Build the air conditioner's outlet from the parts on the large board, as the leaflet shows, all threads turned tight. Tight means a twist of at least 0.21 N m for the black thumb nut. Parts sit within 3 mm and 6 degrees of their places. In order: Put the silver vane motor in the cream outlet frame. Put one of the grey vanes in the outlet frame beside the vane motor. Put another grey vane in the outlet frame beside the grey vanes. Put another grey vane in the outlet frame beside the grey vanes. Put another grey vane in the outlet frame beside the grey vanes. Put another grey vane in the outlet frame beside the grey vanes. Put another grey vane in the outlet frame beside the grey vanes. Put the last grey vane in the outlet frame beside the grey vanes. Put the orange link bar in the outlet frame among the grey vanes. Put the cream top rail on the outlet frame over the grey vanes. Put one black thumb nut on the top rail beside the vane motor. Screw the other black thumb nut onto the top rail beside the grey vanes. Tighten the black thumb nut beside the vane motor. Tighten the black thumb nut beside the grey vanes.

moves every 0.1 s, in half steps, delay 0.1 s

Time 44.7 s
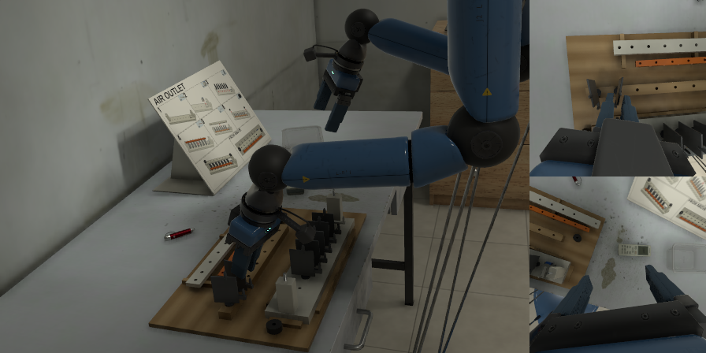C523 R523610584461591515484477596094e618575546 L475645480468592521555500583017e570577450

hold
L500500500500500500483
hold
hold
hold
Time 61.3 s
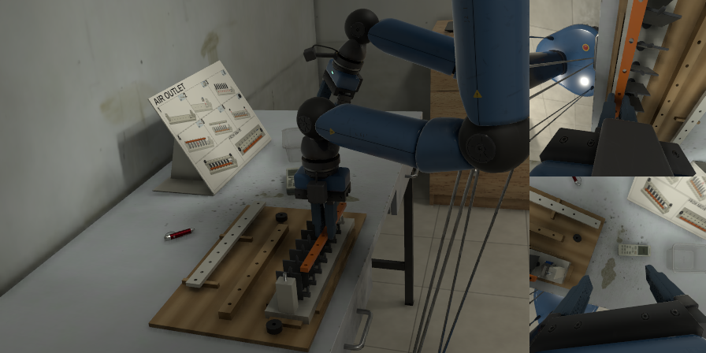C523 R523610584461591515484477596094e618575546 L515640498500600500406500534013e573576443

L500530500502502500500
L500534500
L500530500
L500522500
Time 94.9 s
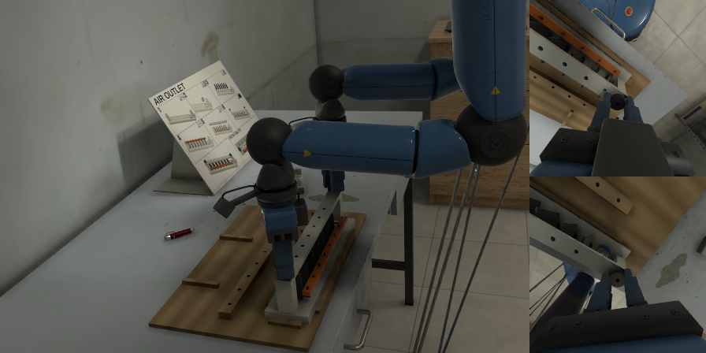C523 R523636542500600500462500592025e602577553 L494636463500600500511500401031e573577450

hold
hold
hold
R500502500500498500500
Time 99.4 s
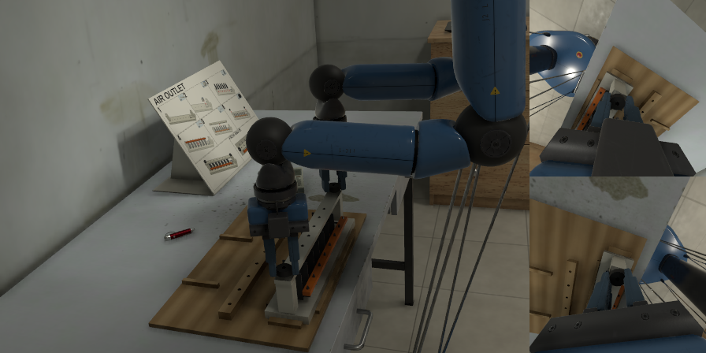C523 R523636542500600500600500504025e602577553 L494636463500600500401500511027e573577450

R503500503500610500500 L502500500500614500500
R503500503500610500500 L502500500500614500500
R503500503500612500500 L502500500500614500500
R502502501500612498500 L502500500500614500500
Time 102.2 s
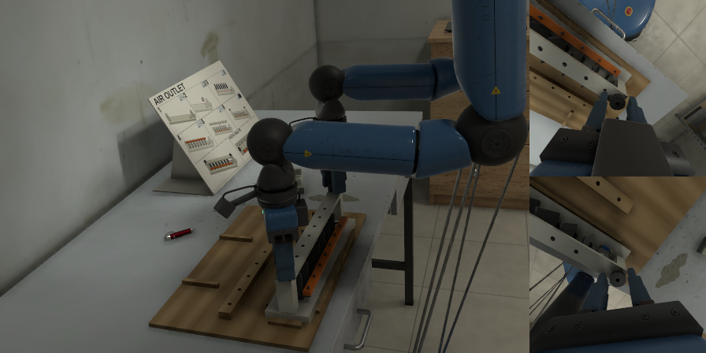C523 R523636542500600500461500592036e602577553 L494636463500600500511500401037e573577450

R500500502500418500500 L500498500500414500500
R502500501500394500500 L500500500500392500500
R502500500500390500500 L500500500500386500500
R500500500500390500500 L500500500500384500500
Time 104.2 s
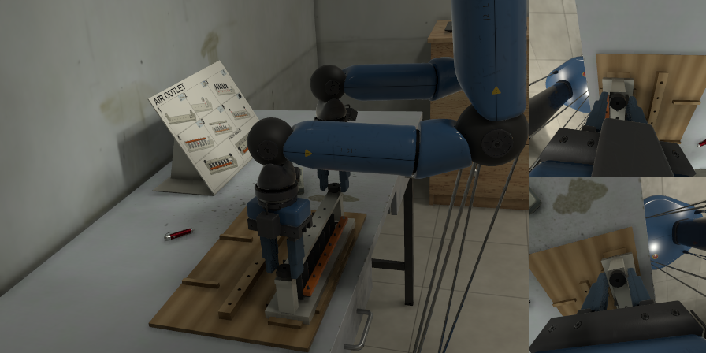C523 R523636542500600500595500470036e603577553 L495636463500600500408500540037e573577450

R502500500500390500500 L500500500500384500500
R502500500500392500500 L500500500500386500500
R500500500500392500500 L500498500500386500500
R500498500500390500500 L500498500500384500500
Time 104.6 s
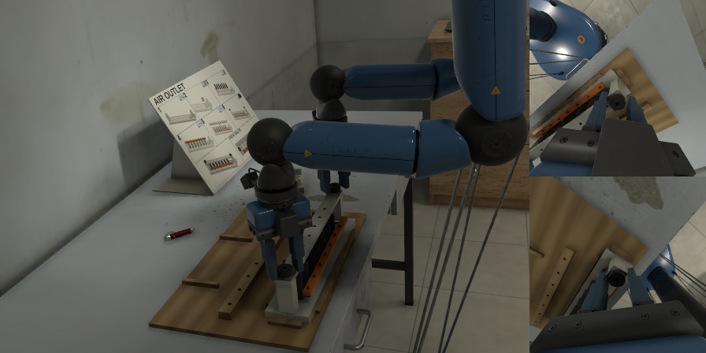C523 R524636542500600499586500551036e603577553 L495636463500600500411500454037e573577450

R500498500500392500464 L500500500500388500463
R500500500500428500500 L500500502500424500500
R500500500500472500500
L500500500500496500500
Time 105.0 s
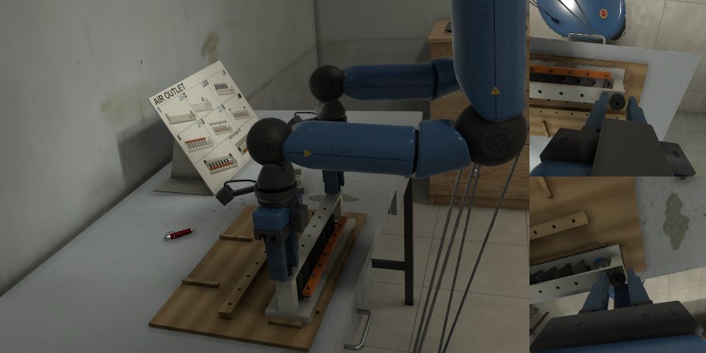C523 R524636542500600500538500592026e602577553 L495636463500600500459500409033e573577450

hold
hold
R500500500500504500500 L502500500500502500500
R500500500500540500500 L502500500500540500500
R500500500500582500500 L500500500500586500500
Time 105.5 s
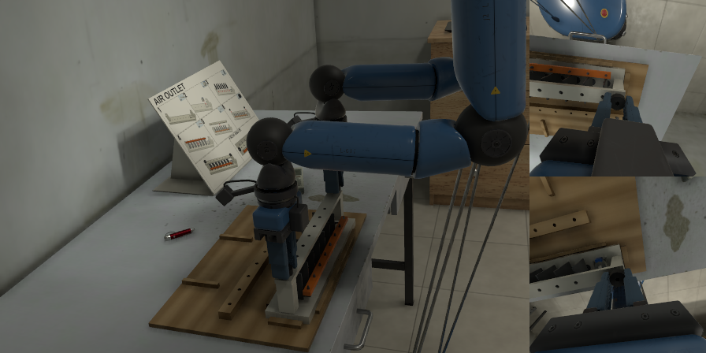C523 R524636542500600500538500593025e602577553 L495636463500600500459500409025e573577450

R500500502500604500500 L500500500500610500500
R500500502500610500500 L500500500500616500500
R500500502500610500500 L500500500500614500500
R502500501500610500500 L500500500500614500500
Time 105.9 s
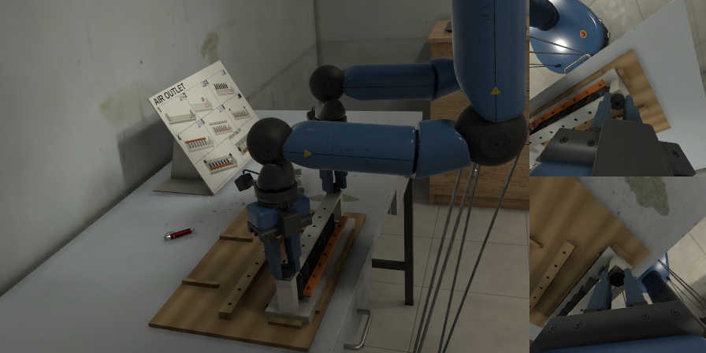C523 R523636542500600499585500553025e602577553 L495636463500600500412500453025e573577450

R502500501502610500500 L502500500500616500500
R502500501502610500500 L502500500500616500500
R502500501500610500500 L502500500500616500500
R502500501500610500500 L502500500500616500500
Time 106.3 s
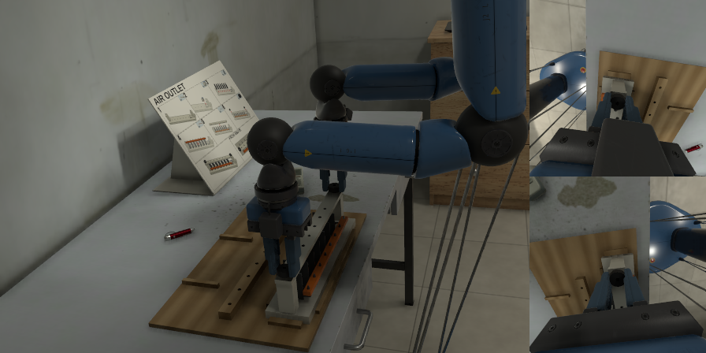C523 R523636542500600500592500462025e603577553 L494636463500600500412500548025e573577450

R502500501500610500500 L502500500500616500500
R502500501500610498500 L502500500500616500500
R502500501500610498500 L502500500500614498500
R502500501500610498500 L500500500500616498500
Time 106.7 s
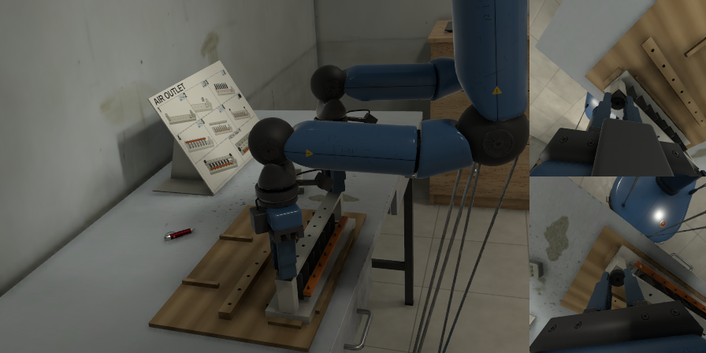C523 R523636542499600500533500405025e603577553 L495636463499600500482500598025e574577450

R504500501500610498500 L500500500500616500500
R504500499500610500500 L502500500500614500500
R504500499500610498500 L502500500500614500500
R504500499500610498500 L500500500500616500500
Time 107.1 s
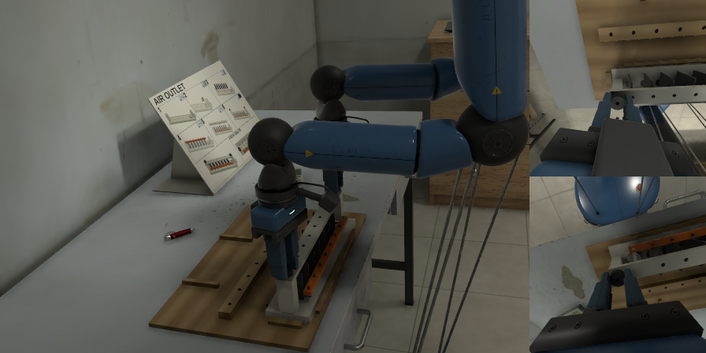C523 R523636542499600500451500413025e603577553 L495636463500600500565500576025e574577450

R504500499500610498500 L500500500500616500500
R504500499500610500500 L500500500500616500500
R502500500500610500500 L500500500500616500500
R502500500500610500500 L500500498500616500500
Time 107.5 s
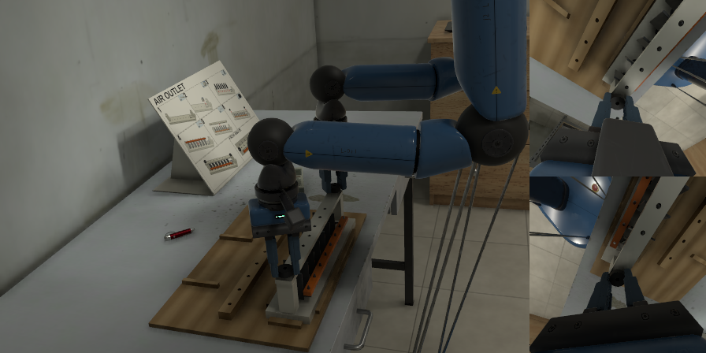C523 R523636542500600501402500479025e603577553 L495636463500600500600500498025e574577450

R501500498500608500500 L500500498500614500500
R501500498500610500500 L500500498500614500500
R502500500500610500500 L500500500500616500500
R502500500500606500500 L500500500500614500500
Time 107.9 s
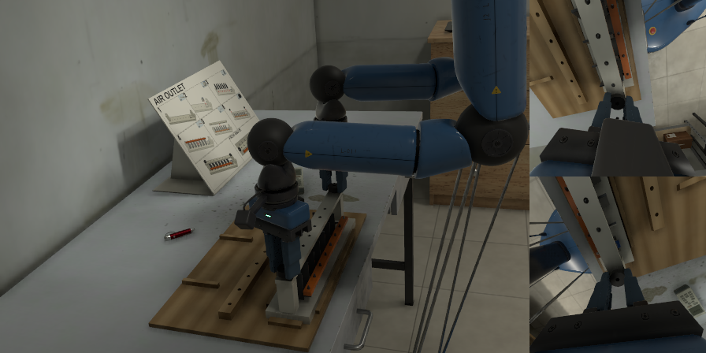C523 R524636542500600500419500559025e602577553 L495636463500600500562500422025e573577450

R502500500500572500500 L500500500500576500500
R500500500500528500500 L500500500500528500500
L500500500500506500500
hold
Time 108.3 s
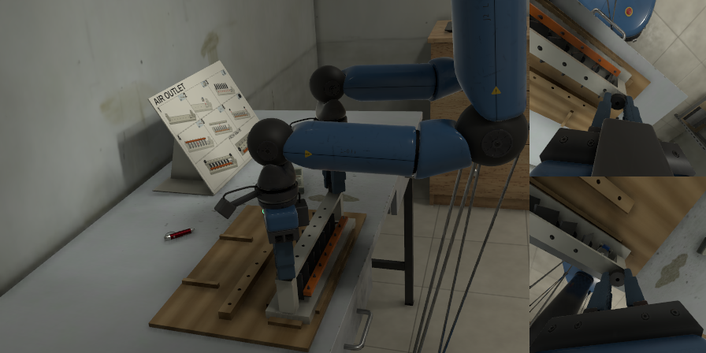C523 R524636542500600500460500592025e602577553 L495636463500600500511500401025e573577450

hold
hold
hold
L498500499
hold
hold
R498500500500500500511 L498500499500500500511
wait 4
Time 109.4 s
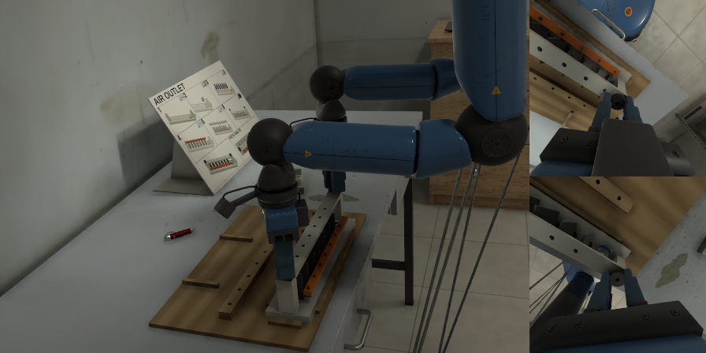C523 R524636542500600500461500592029e602577553 L495636463500600500510500401025e573577450

hold
R501498498500482500500 L500500500500482500500
R502498500500440500500 L502500501500440500500
R500500500500404500500 L502500501500404500500
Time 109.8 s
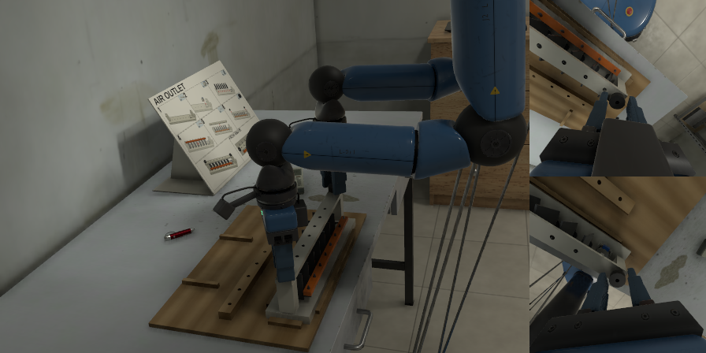C523 R523636542500600500456500590036e602577553 L494636463500600500516500401036e573577450

R500500500500392500500 L500500500500392500500
R500500500500390500500 L500500500500390500500
R500500500500390500500 L500500500500390500500
R500500500500390500500 L500498500500390500500
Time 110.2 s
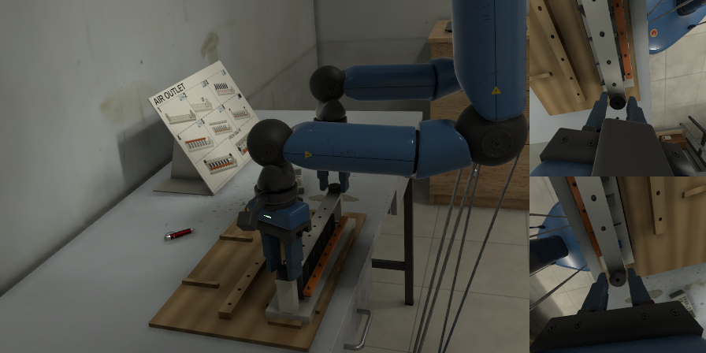C523 R523636542500600501405500532036e602577553 L494636463500600500581500441036e573577450

R500498500500390498500 L500498500500390500500
R502498500500390498500 L500500500500390500500
R500500500500390500500 L500500500500390500500
R500500500500390500500 L500500500500390500500
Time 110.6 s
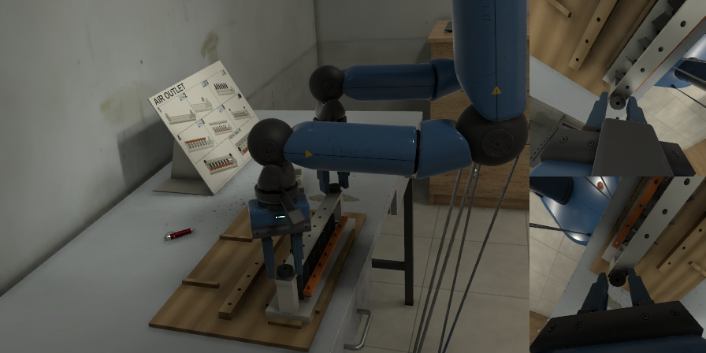C523 R523636542500600500413500451036e602577553 L494636463500600500598500521036e573577450

R500500500500390500500 L500500500500390500500
R500500500500390500500 L502500500500390500500
R500500500500390500500 L502500500500390500500
R500500500500390500500 L500498500500390500500
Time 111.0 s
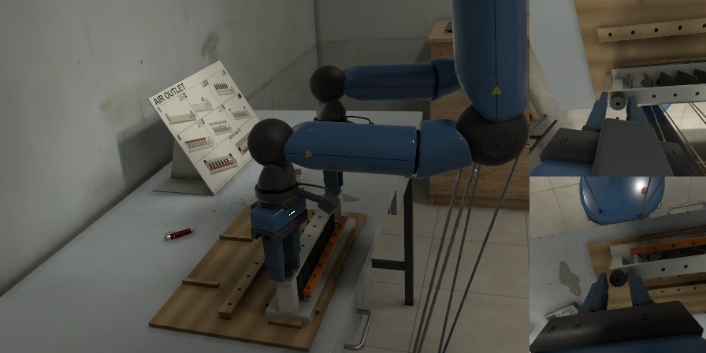C523 R523636542500600500479500402036e603577553 L494636463500600500549500587036e574577450

R500500500500390500500 L500498500502390500500
R500500500500390500500 L500500500502390500500
R502500500500392500500 L500500500500390500500
R502498500500390500500 L500500500500390500500
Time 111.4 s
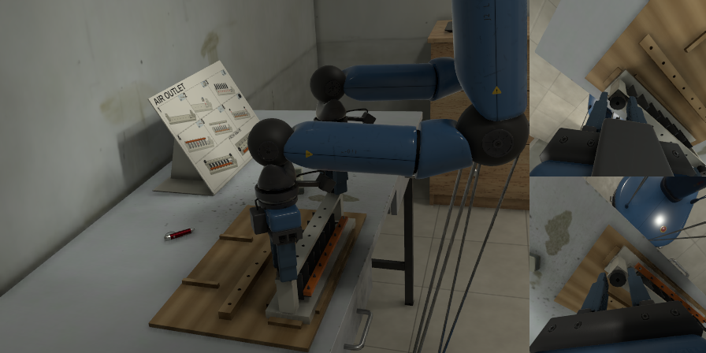C523 R523636542499600500551500414036e603577553 L495636463500600500477500597036e574577450

R500498500500390500500 L500500500500390500500
R500500500500390500500 L500500500500390500500
R500500500500390500500 L500498500500390500500
R500500502500390500500 L500498500500390500500
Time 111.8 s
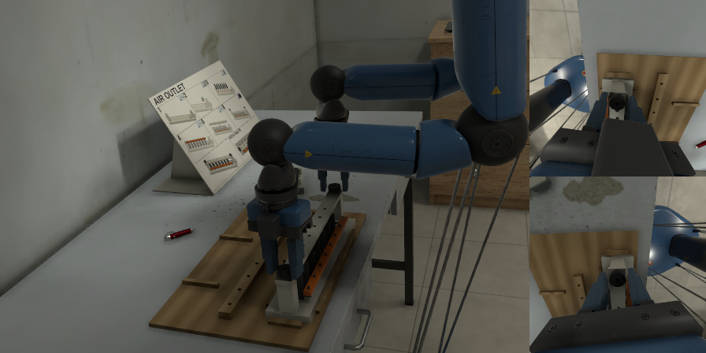C523 R524636542500600499600500491036e603577553 L494636463500600500407500538036e573577450

R500500502500390500500 L500500500500390500500
R500500500500390500500 L502500500500390500500
R500500500500390500500 L500500500500390500500
R500498500500408500464 L500500500500408500464
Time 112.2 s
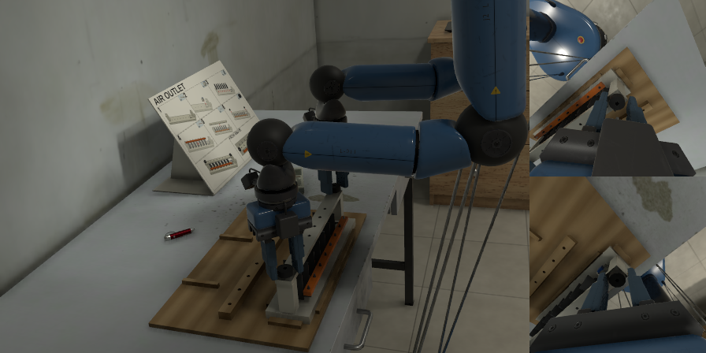C523 R524636542500600499573500569036e602577553 L495636463500600500410500456036e573577450

R500498500500452500500 L500500500500452500500
R500500500500486500500 L500500500500486500500
hold
hold
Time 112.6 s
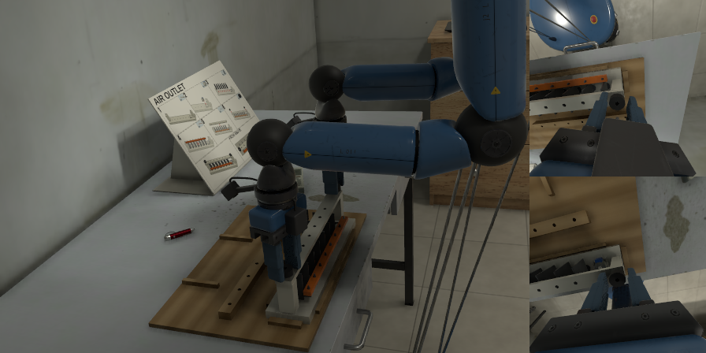C523 R524636542501600500537500593035e602577553 L494636463500600500437500422031e573577450

L500498500
R500498502500518500500 L500498500500518500500
R500500502500562500500 L500498500500562500500
R500500502502598500500 L500498500500596502500
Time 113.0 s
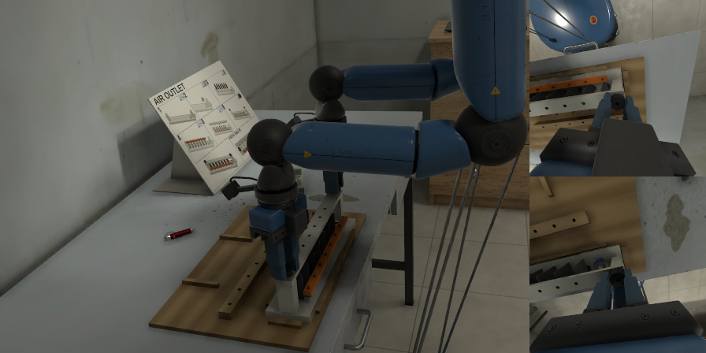C523 R523636542500600499542500591025e602577553 L495636463501600500433500426025e573577450

R500500502502610500500 L500498500500608502500
R502500501502610500500 L500498500500610500500
R502500501502610500500 L500498500500610500500
R500500502502610500500 L500498500500610500500
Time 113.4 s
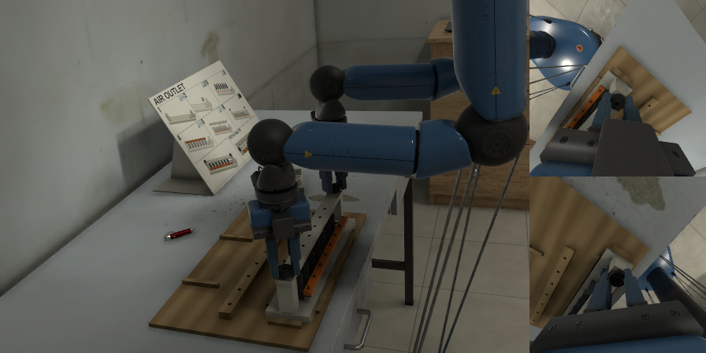C523 R523637542500600499594500534025e603577553 L495637463500600500400500495025e573577450

R500500502502610500500 L500498500500610500500
R500500502502610500500 L500498500500610500500
R500500502500610498500 L500498500500610500500
R502500501500610498500 L500498500500610500500
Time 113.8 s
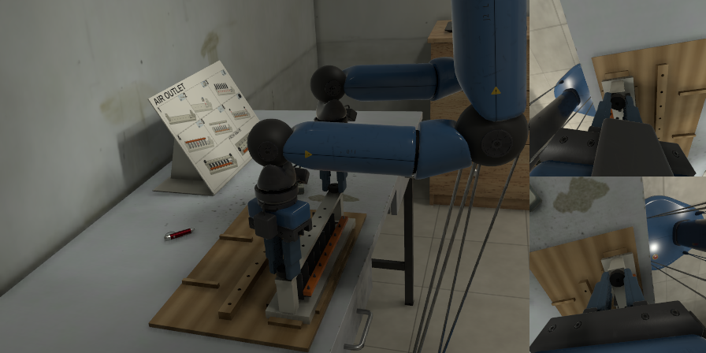C523 R523637542499600500588501452025e603577553 L495637463500600500430500571025e573577450

R502500501500610498500 L500498500500612500500
R502500500500610498500 L500498500500612500500
R502500500500610498500 L500498500500610500500
R502500500500610498500 L500498500500610500500
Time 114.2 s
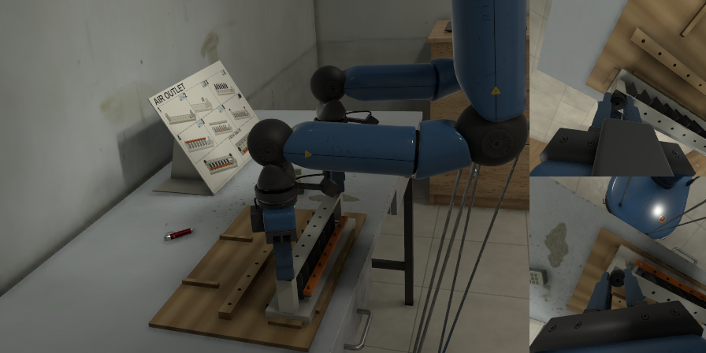C523 R523637542499600500523500403025e603577553 L495637463500600500508500600025e573577450

R502500501500610500500 L502498500500610500500
R502500501500610500500 L502498500500610500500
R500500502498610500500 L502498500500610500500
R500500502498610500500 L500498500500610500500
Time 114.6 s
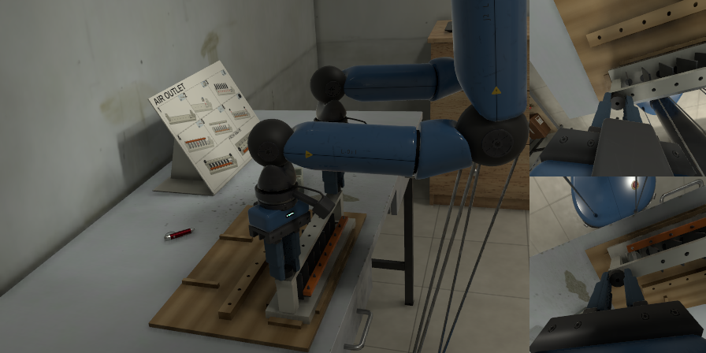C523 R523637542500600501442500418025e603577553 L495637463500600500580500560025e574577450

R500500500500610500500 L500498500500610500500
R502500500500610500500 L500498500500610500500
R502500500500610500500 L500498500500610500500
R502500500500610500500 L500498500500610500500
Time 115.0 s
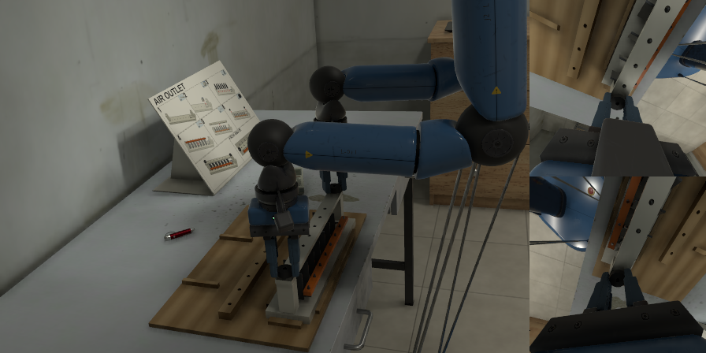C523 R523637542500600501401500489025e602577553 L495637463500600500598500481025e573577450

R502500500500610500500 L500498500500610500500
R500500500500610500500 L502498500500610500500
R500500500500610500500 L502498500500610500500
R500500500500592500500 L500498500500592500500
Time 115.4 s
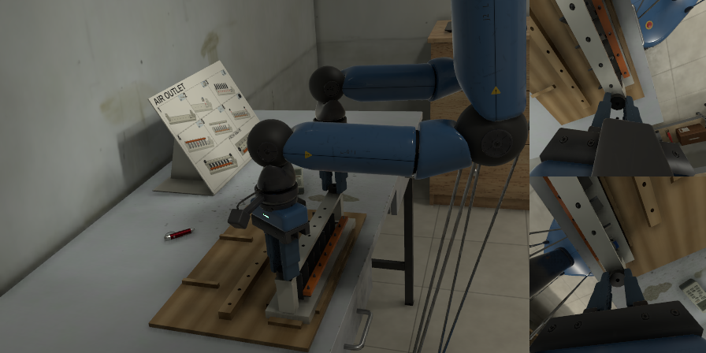C523 R523637542501600500419500559025e602577553 L494637463500600500559500420025e573577450

R502500500500550500500 L500498500500550500500
hold
hold
hold
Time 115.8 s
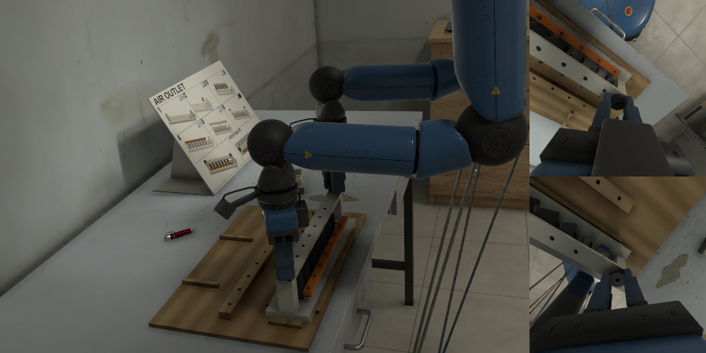C523 R523637542501600500461500592025e602577553 L495637463500600500510500401025e573577450

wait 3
L501496498
hold
hold
R500500502500500500511 L500496500500500500511
hold
hold
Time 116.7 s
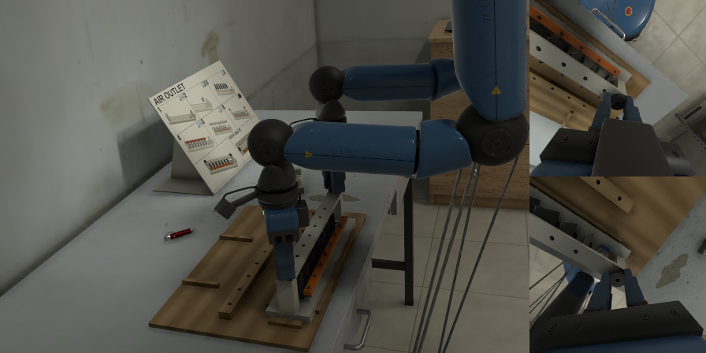C523 R523637542500600500461500592027e602577553 L495637463500600500510500401026e573577450

R500498500
R500498500500498500500 L500500500500498500500
R500500500500462500500 L500500500500462500500
R500500500500418500500 L500500500500416500500
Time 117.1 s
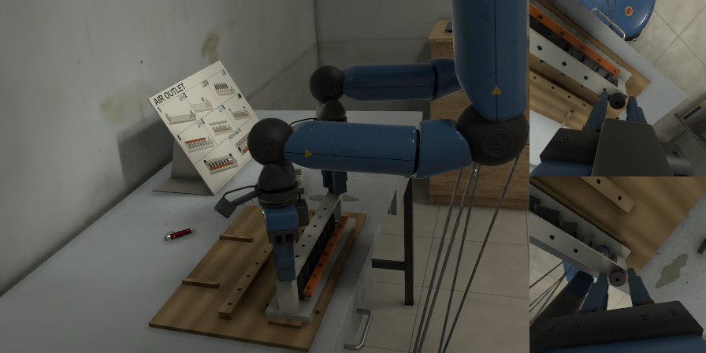C523 R524637542501600500456500590036e602577553 L495636463500600500515500401036e573577450

R500498500500394500500 L502500500500394500500
R500498500500390500500 L502500500500390500500
R500500500500390500500 L500500500500390500500
R500500500500388500500 L500500500500388500500
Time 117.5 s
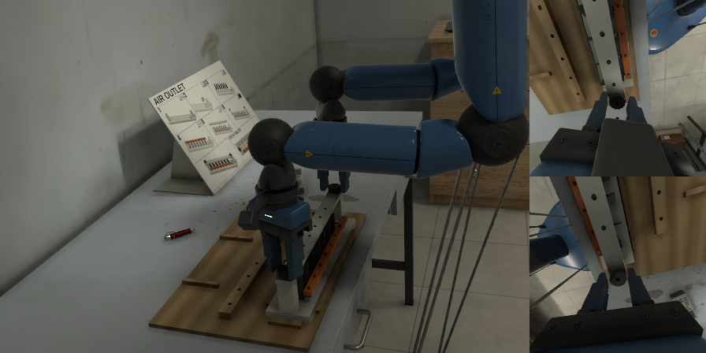C523 R524637542501600500409500542036e602577553 L495636463500600500575500433036e574577450

R500500500500388500500 L500500500500388500500
R500500500500388500500 L500500500500388500500
R500500500500388500500 L500500500500388500500
R500498500500390500500 L500500500500390500500
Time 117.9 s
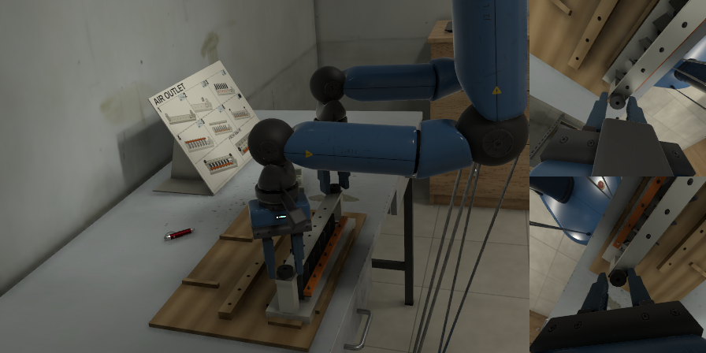C523 R524637542500600501414500449036e603577553 L495636463500600500597500524036e574577450

R500498500500390500500 L500498500500390500500
R500500500500388500500 L500498500500388500500
R500500500500388498500 L500500500500388500500
R500500500500390498500 L502500500500390500500
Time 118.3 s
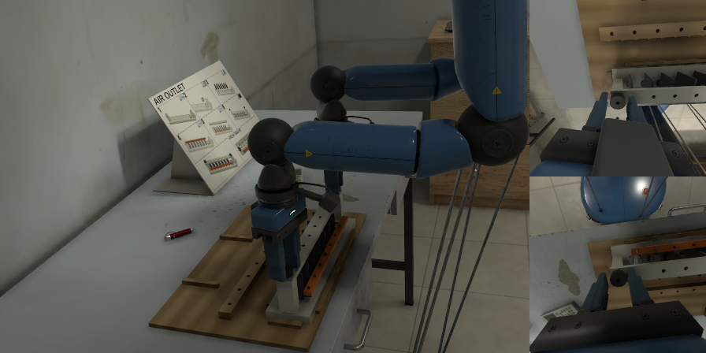C523 R524637542500600500482500402036e603577553 L495636463500600500546500589036e574577450

R500500500500390500500 L502500500500390500500
R500500500500390500500 L500500500500388500500
R500498500500388500500 L500500500500388500500
R500498500500388500500 L500498500500388500500
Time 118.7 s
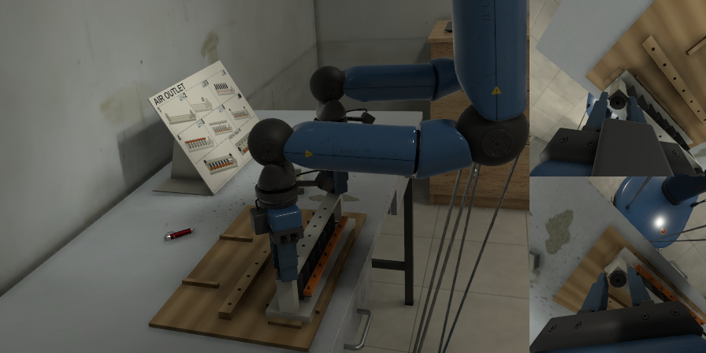C523 R524637542500600500562500422036e603577553 L495636463500600499463501593036e573577450

R502500500500390500500 L500498500500388500500
R502500500500390500500 L500500500500390502500
R500500500500388500500 L500500500500390502500
R500500500500392500464 L502500500500392500464
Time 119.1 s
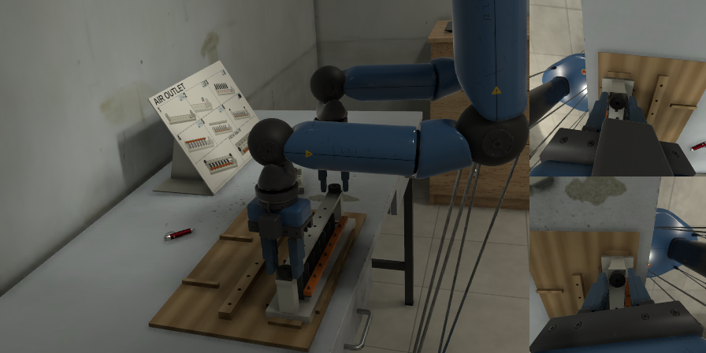C523 R524637542500600500600500496036e603577553 L495636463500600500406500533036e574577450

R500500500500428500500 L500500500500426500500
R500500500500472500500 L500500500500472500500
hold
hold
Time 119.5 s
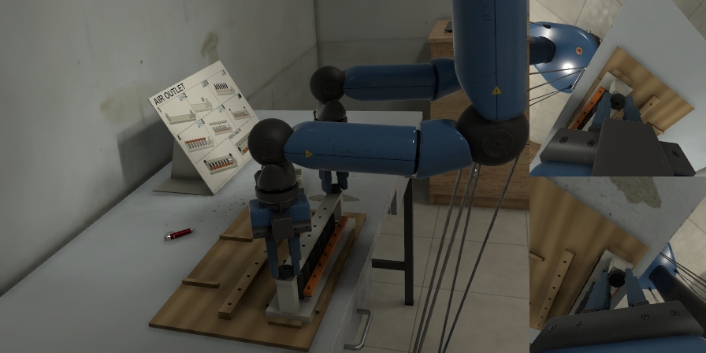C523 R524637542500600500592500538028e603577553 L495636463500600500400500490026e574577450

hold
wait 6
R500498500500546500500 L502500500500540500500
R500500500500594500500 L502500500500582500500
R500500500500608500500 L502500500500596500500
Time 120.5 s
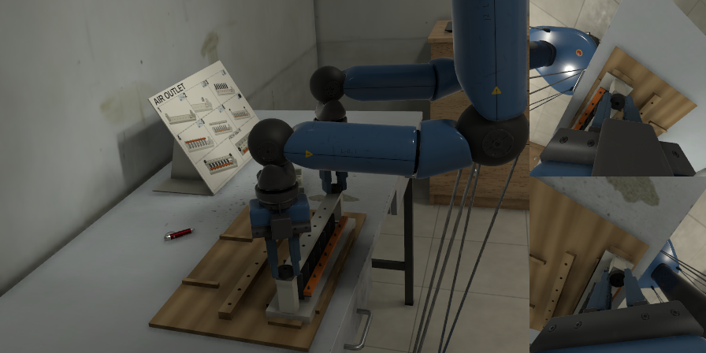C523 R523637542500600500597500524025e603577553 L495636463500600500400500503025e574577450

R502498500500608500500 L502500500500598500500
R502498500500610500500 L502500500500598500500
R500500500500610500500 L502500500500598500500
R500500500500610500500 L502500500500598500500
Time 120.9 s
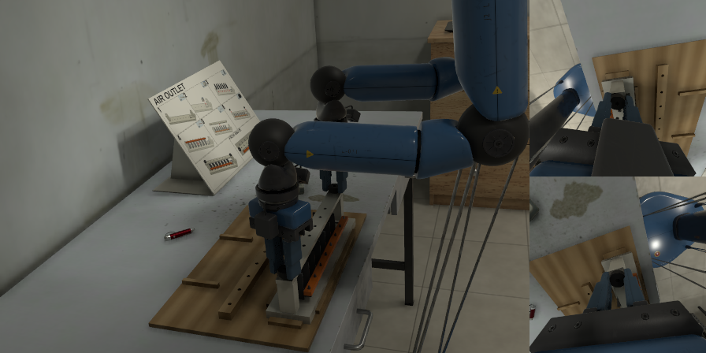C523 R524637542500600500589500454025e603577553 L495636463500600500422500563025e574577450

R500500500500610500500 L500500500500598500500
R500500500500610500500 L502500500500596500500
R500500500500610500500 L502500500500596500500
R500498502500610500500 L502500500500598500500
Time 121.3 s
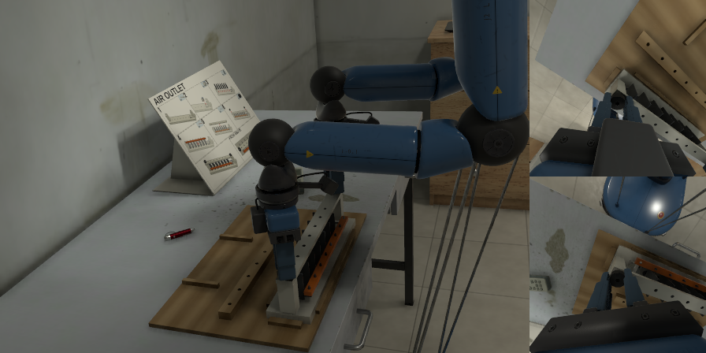C523 R524637542500600500524500403025e603577553 L495636463500600500486500599025e574577450

R500500502500610500500 L502500500500598500500
R500500502500610500500 L502500500500598500500
R500500502500608500500 L502500500500596500500
R500498502500608500500 L501500498500596500500
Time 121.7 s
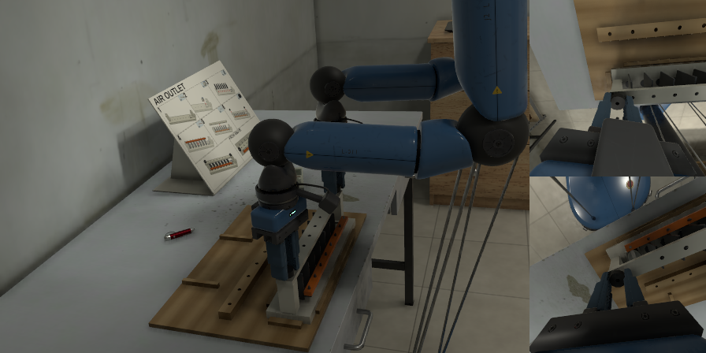C523 R523637542500600500435500424025e603577553 L495637463500600500565500576025e574577450

R500498502500610500500 L501500498498598500500
R500500502500612500500 L501500498498600500500
R500500502502606500500 L500500498498594500500
R502500500502568500500 L500500500500562500500
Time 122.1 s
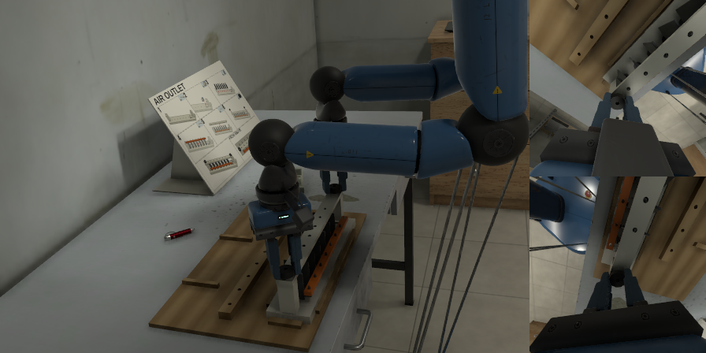C523 R523637542500600500400500495025e603577553 L495637463500600500599500514026e574577450

R502500500500526500500
hold
hold
R500500500500504500514 L502500501500504500513
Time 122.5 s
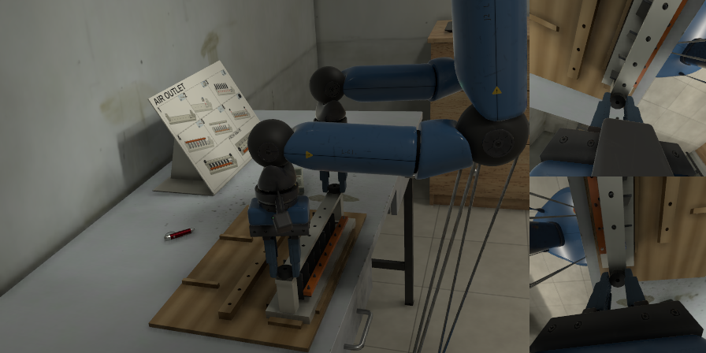C523 R523637542500600500403500524026e602577553 L495637463500600500599500489027e574577450

hold
hold
hold
hold
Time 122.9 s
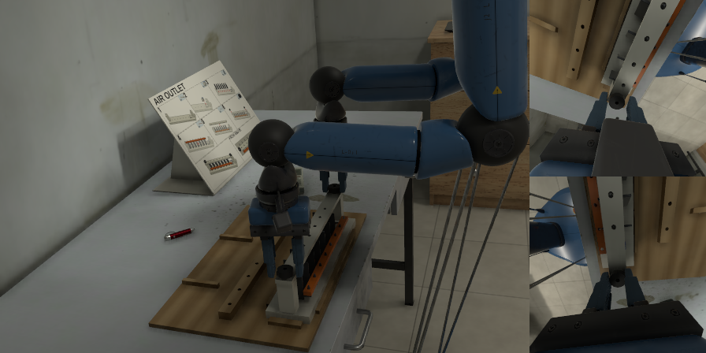C523 R523637542500600500403500524033e602577553 L495637463500600500599500487040e574577450

R500498500 L500500500500500500500
R500488500 L500490500
R502470501 L500476500
R515458502498500509500 L508460498501500506500
